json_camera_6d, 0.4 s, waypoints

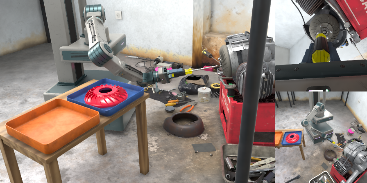R 241 -107 1624, 96 -17 -22, 27 46 84, 31. Base. Camera 952, -6 -91 -42
{"arm": {"position": [0.241, -0.107, 1.624], "rotation": [0.047, 0.870, -0.491, 0.274, 0.462, 0.844], "gripper": 0.031}, "base": [0.000, 0.000, 0.000]}

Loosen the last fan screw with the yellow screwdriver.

{"arm": {"position": [0.243, -0.106, 1.621], "rotation": [0.056, 0.880, -0.471, 0.274, 0.440, 0.855], "gripper": 0.021}, "base": [0.000, 0.000, 0.000]}
